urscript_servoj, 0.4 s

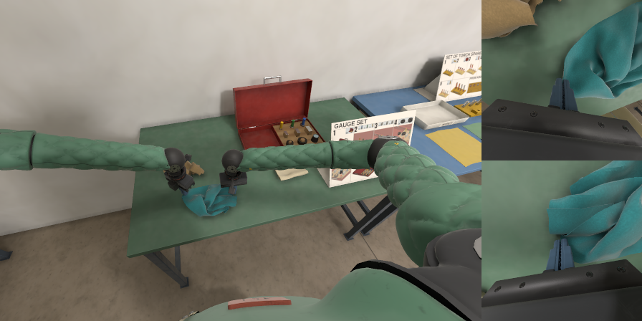R joints 55 41 -88 109 -122 77 74, 624 -108 14, 0 4 -100, 6 100 3, 2. L joints 85 34 -120 110 72 -60 36, 644 98 57, 1 0 -100, -72 -69 0, 2. Torso joints 887. Base. Head -14 49. Camera 141 -20 793, 63 -16 -76, -25 -97 0
servoj([0.9594, 0.7076, -1.5360, 1.9036, -2.1284, 1.3518, 1.2981]) # right
rq_move(251) # right
servoj([1.4811, 0.5913, -2.1029, 1.9126, 1.2575, -1.0539, 0.6208]) # left
rq_move(251) # left
set_torso([0.887])
set_base([0.000, 0.000, 0.0000])
set_head([-0.2490, 0.8491])

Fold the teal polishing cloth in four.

servoj([1.0053, 0.7183, -1.5585, 1.9237, -2.1024, 1.3694, 1.1136]) # right
rq_move(253) # right
servoj([1.5044, 0.5881, -2.1059, 1.9269, 1.2771, -1.0588, 0.5277]) # left
rq_move(254) # left
set_base([0.000, 0.000, 0.0001])
